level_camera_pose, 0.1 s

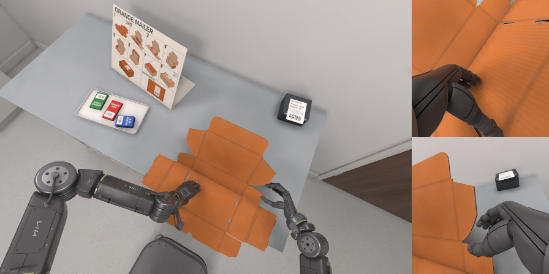R 235 741 93, -76 52 38, 46 3 89, 35, tips 13 21 105, 17 66 106, 3 71 105, -10 74 102, -23 75 91. L -47 833 88, -5 100 -4, -74 -6 -67, 81, tips 13 11 103, 18 -89 104, 3 -89 105, -11 -90 102, -24 -88 86. Base. Camera 851, 2 92 39, 100 -2 0
R559685273424552538546503589035t500500500i500500500m500500500r500500500l500500500 L488708272495600496426494433081t500500500i500500500m500500500r500500500l500500500 B500500500

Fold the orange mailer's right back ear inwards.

R568695269434566535547500588060t499482499i500509498m500504500r500502500l500501500 L488710272493600493426491434081t500499500m502500501
